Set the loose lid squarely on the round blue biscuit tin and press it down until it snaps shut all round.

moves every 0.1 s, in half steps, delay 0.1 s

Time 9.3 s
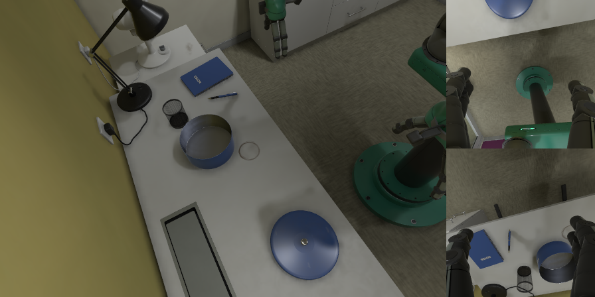C559 R519643432500600500523500403126t500425646i512574647m488574647e580561438 L580627309500600500477500597126t500575645i512426647m488426647e640544324

hold
R500502492500504500500t500506500i500494500m500494500 L506500495
R501504477497510501500t500512500i500489500m500489500 L516500490
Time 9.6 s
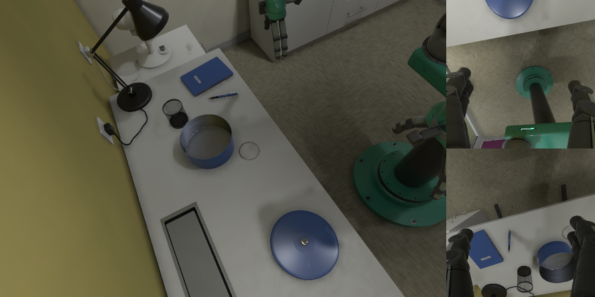C559 R519643432500600500523500403126t500425646i512573647m488573647e580561438 L580627309500600500477500597126t500575645i512426647m488426647e640544324

R504506449494520505500t500511500i500489500m500489500 L536500478
R507508418492530506500t500509499i500490499m500490499 L558500464
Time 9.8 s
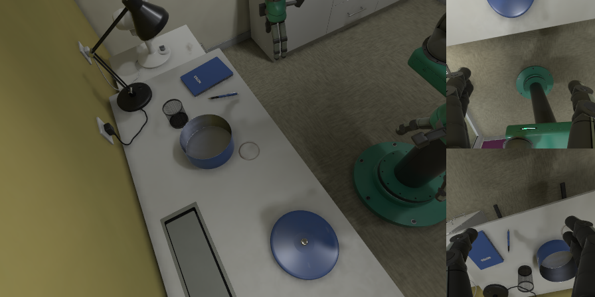C559 R519644429499600499518499402114t500434646i512565647m488565647e580561437 L583627307500600500477500597126t500575645i512426647m488426647e642544323

R510510401492538506500t500507500i500489500m500489500 L569500453
R510512394489542507500t500506500i500489500m500489500 L574500452
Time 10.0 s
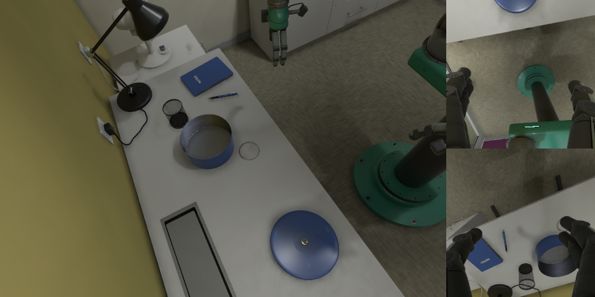C559 R520645419497600497506497400103t500439646i512559647m488559647e582560434 L589627303500600500477500597126t500575645i512426647m488426647e647542321

R508514394487542507500t500506500i500488500m500488500 L574498452
R511516392486540504500t500506500i500489500m500489500 L572500451
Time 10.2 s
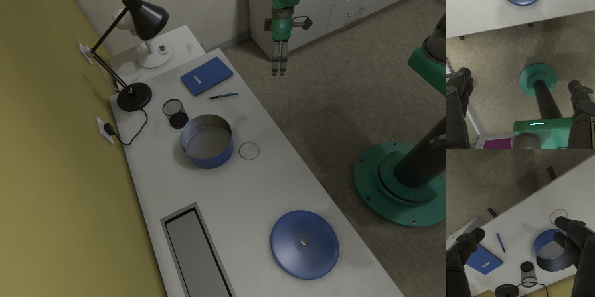C559 R521646408494600494491493401092t500443646i512552647m488552647e583559429 L597627298500600500477500597126t500575645i512426647m488426647e653540318

R508516396486540504500t500507500i500489500m500489500 L574500452
R510518396486540504500t500508500i500488500m500488500 L574498452
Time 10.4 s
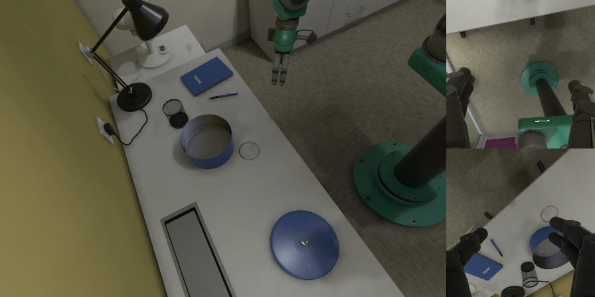C559 R521647397491599490477488403082t500446646i512545647m488545647e585560424 L605627293499600500477500597126t500575645i512426647m488426647e660539315

R508518396486542504500t500509500i500488500m500488500 L560500462
R510520394484542503500t500509500i500488500m500488500 L542500473
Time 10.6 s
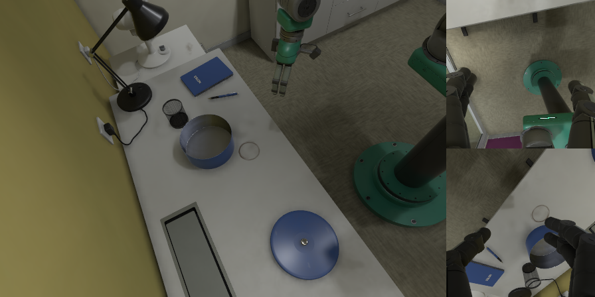C559 R522650383488598487459483410067t500453646i512536647m488536647e587561415 L614627287500600500477500597126t500575645i512426647m488426647e669537311

R508520396482540503500t500509500i500488500m500488500 L521498486
R507520397483540501500t500509500i500495500m500495500
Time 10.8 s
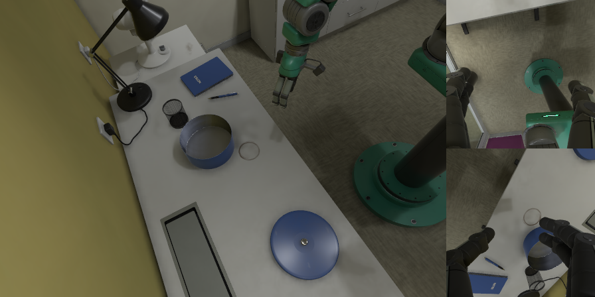C559 R523651375485598484450479416057t500457646i512531647m488531647e587561412 L616627286500600500477500597126t500575645i512426647m488426647e670537311

R508522396483540501500t500512500i500494500m500494500 L501500498
R508522394483540501500t500512500i500496500m500496500
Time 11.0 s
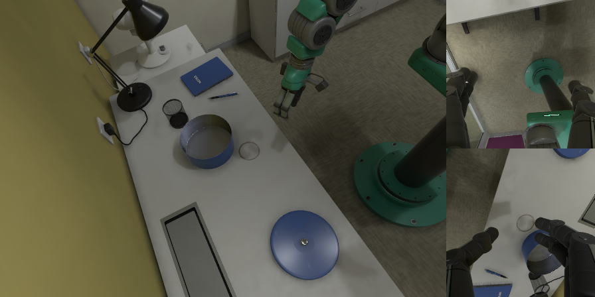C559 R524654364483597481438474426048t500462646i512527647m488527647e588563406 L616627285500600500477500597126t500575645i512426647m488426647e671537310

R510524396481538500500i500499500m500499500
R509526398481538500500t500509498i500491498m500491498
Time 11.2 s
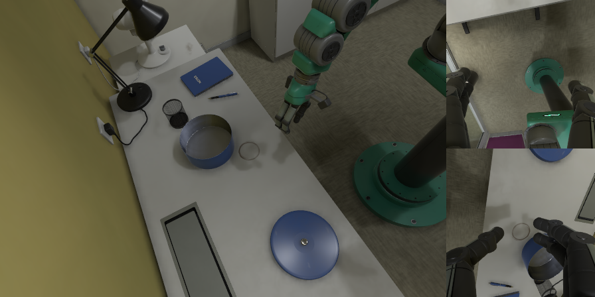C559 R525656353480595478428470437037t500470646i512524647m488524647e589565399 L616627285500600500477500597126t500575645i512426647m488426647e671537310

R509528398482538498500t500503500i500499500m500499500
R507530397480538498500t500507498i500495499m500495499
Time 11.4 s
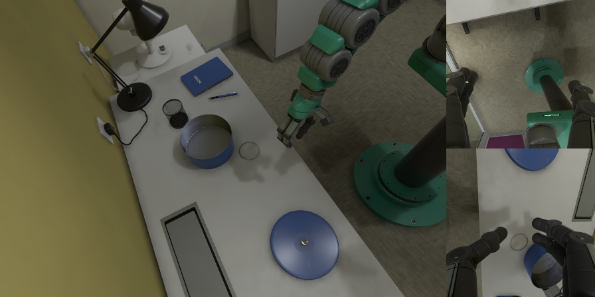C559 R526659342477594475420467450030t500475645i512521646m488521646e590567392 L616627285500600500477500597126t500575645i512426647m488426647e671537310

R507534397478538497500t500501501i500502501m500502501
R508534400478538497500
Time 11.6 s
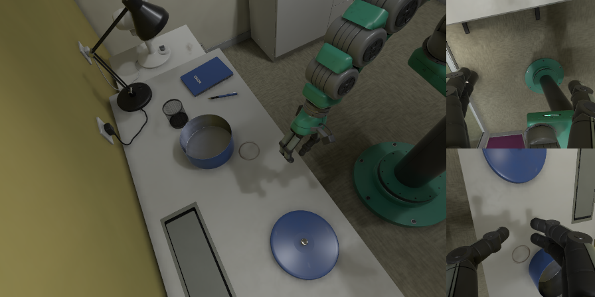C559 R526662331474593472414465464026t500477645i512521646m488521646e591570385 L616627285500600500477500597126t500575645i512426647m488426647e671537310

R508536400478538497500t500498501
R508540400478538495500
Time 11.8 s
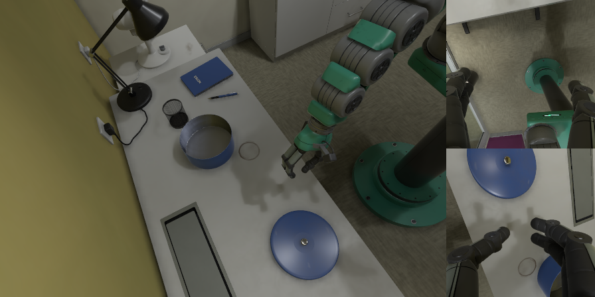C559 R527666320471591469409464479028t500476646i512522647m488522647e592574379 L616627285500600500477500597126t500575645i512426647m488426647e671537310

R508544402477536495500i500501500m500501500
R505544403476536497500
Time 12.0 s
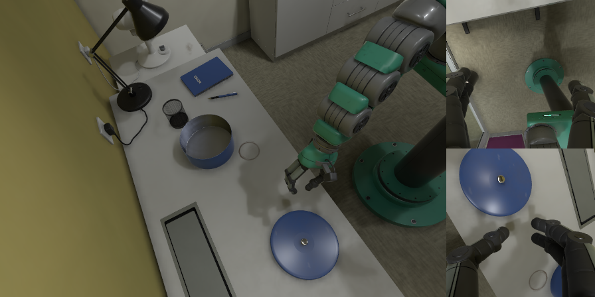C559 R528670310469589467406465494029t500476646i512522647m488522647e593579372 L616627285500600500477500597126t500575645i512426647m488426647e671537310

R508552408477536495500
R507558412475534492500
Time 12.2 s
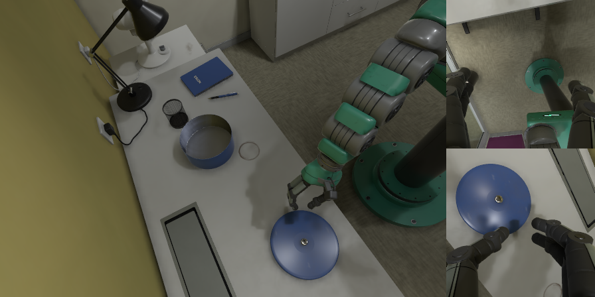C559 R529676297466586463406468513030t500476646i512523647m488523647e594588362 L616627285500600500477500597126t500575645i512426647m488426647e671537310

R506554420477530495500
R503548436480526496500
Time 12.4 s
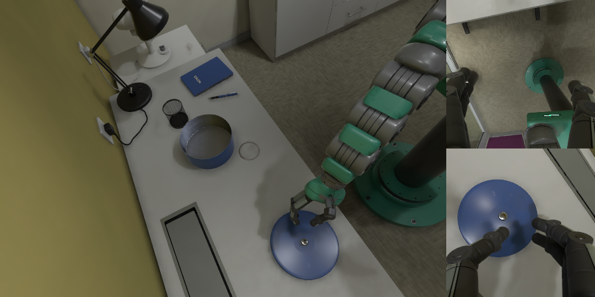C559 R529681290464585461407472524030t500476646i512523647m488523647e594592359 L616627285500600500477500597126t500575645i512426647m488426647e671537310

R503540457487518496500
R500524475490512499500
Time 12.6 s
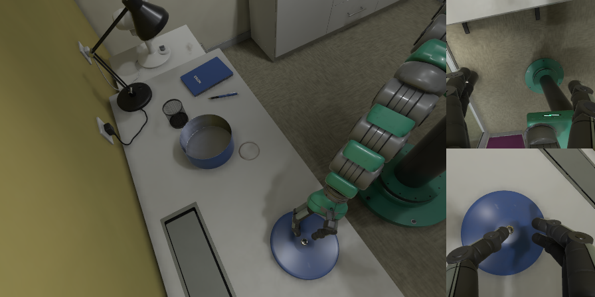C559 R530686284462583459409475533030t500476646i512523647m488523647e595598355 L616627285500600500477500597126t500575645i512426647m488426647e671537310

R500512487494506500500
R501506496
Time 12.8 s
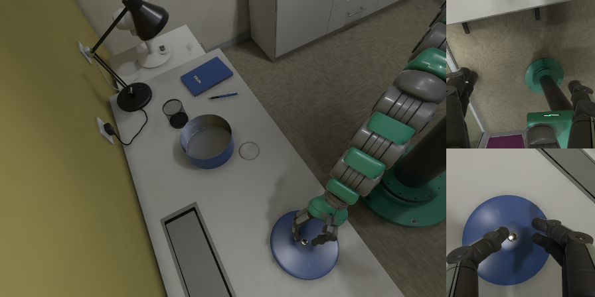C559 R530687282461582458410476537030t500476646i512523647m488523647e595601353 L616627285500600500477500597126t500575645i512426647m488426647e671537310

hold
hold
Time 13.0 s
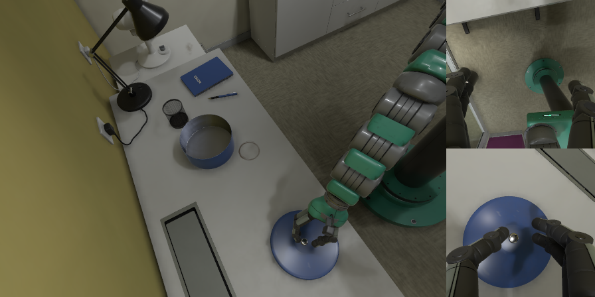C559 R530688282461582458410477538030t500476646i512523647m488523647e595601353 L616627285500600500477500597126t500575645i512426647m488426647e671537310

R500504500t500501500i500499500m500499500
R499522502t500503499i500498499m500498499
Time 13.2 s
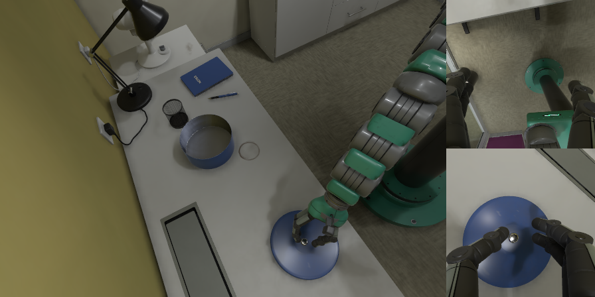C559 R530688282461582458410477538030t500476646i512523647m488523647e595601353 L616627285500600500477500597126t500575645i512426647m488426647e671537310

R499542502t500507498i500494498m500494498
R499560502t500502499i500498499m500498499
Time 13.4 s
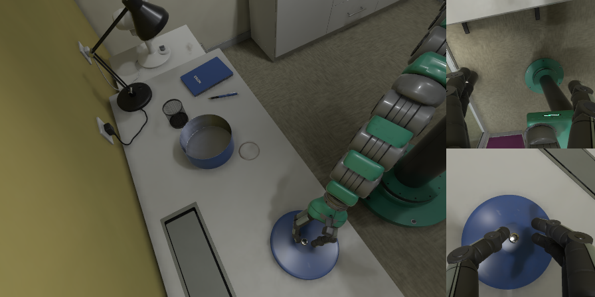C559 R530692282461582458410477538025t500479645i512521646m488521646e594604352 L616627285500600500477500597126t500575645i512426647m488426647e671537310

R500568500t500505499i500496499m500496499
R500554500t500500501i500500501m500500501
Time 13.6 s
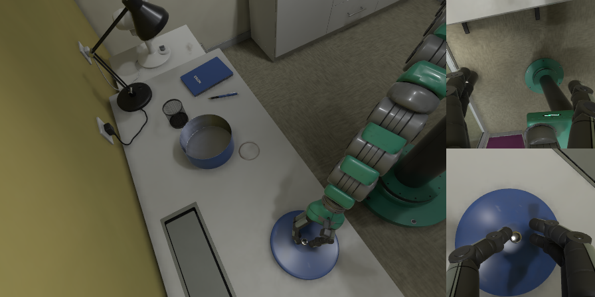C559 R530697282461582458410477537022t500480644i512519646m488519646e594606352 L616627285500600500477500597126t500575645i512426647m488426647e671537310

R500532500t500502501i500497501m500497501
R500514500498502499500t500503501i500497501m500497501
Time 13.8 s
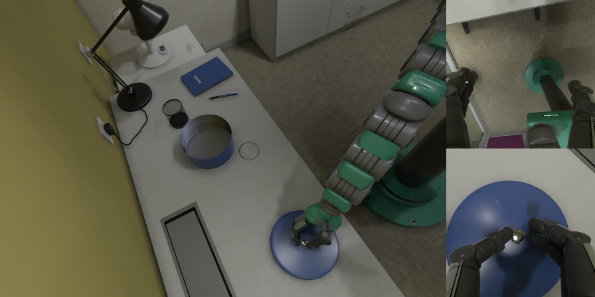C559 R530703282461582458410477537020t500481645i512519646m488519646e593611351 L616627285500600500477500597126t500575645i512426647m488426647e671537310

R500508500t500499500i500496500m500496500
R500504500500500500500i500495500m500498500
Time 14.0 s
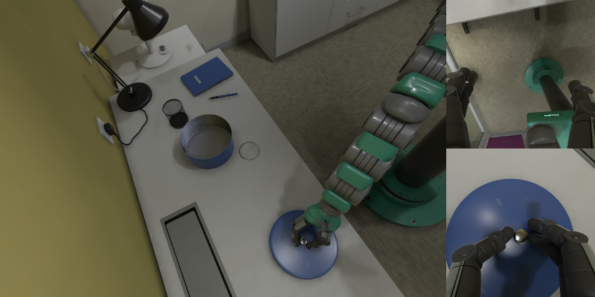C559 R530704282461582457411477538017t500483645i512517647m488517647e592612351 L616627285500600500477500597126t500575645i512426647m488426647e671537310

R500506500i500495500m500499500
R500508500i500495500
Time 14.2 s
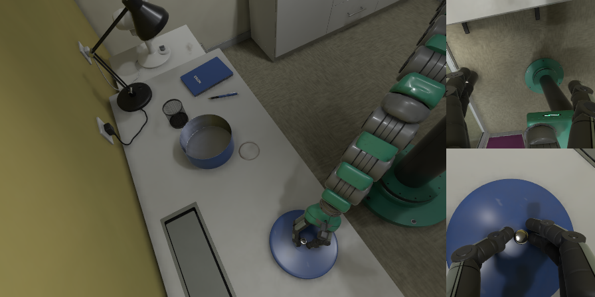C559 R530704282461582457410477538016t500482645i512514647m488517647e592612351 L616627285500600500477500597126t500575645i512426647m488426647e671537310

Ri500495500
R500508500i500495500
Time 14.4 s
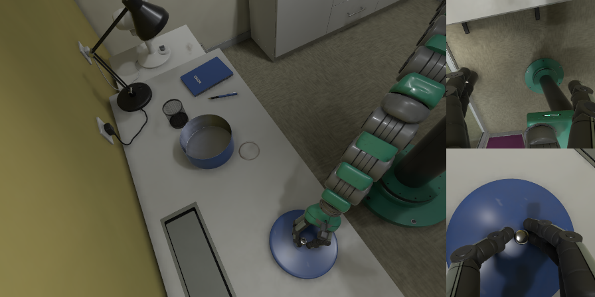C559 R530704282461582457410477538014t500483644i512511647m488518647e592612351 L616627285500600500477500597126t500575645i512426647m488426647e671537310

Ri500495500
Ri500497500
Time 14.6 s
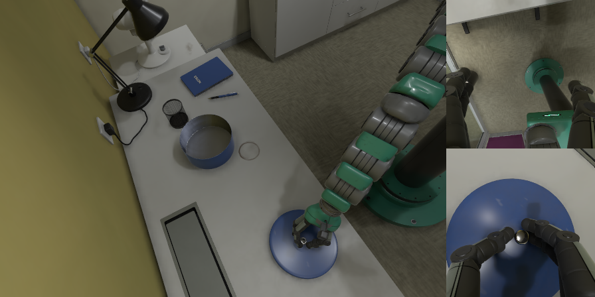C559 R530704282461582457410477538013t500483644i512508647m488518647e592612351 L616627285500600500477500597126t500575645i512426647m488426647e671537310

Rt500502500i500497498m500494498
Rt500508498i500494496m500489496
Rt500511496i500491495m500486495
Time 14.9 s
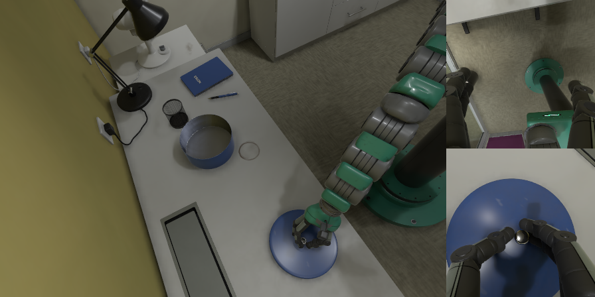C559 R530704282461582457410477538011t500483644i512506646m488518647e592612351 L616627285500600500477500597126t500575645i512426647m488426647e671537310

Ri500493497
Rt500510496m500486495
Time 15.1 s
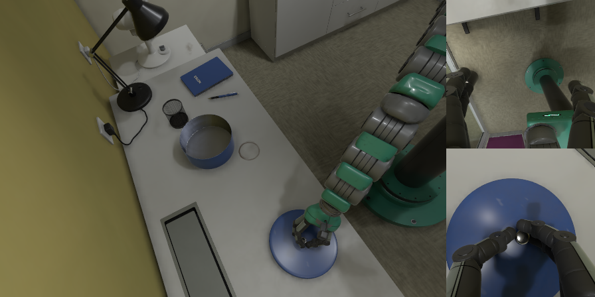C559 R530704282461582457410477538007t500486643i512501643m488517647e592612351 L616627285500600500477500597126t500575645i512426647m488426647e671537310

hold
R500496500m500485495
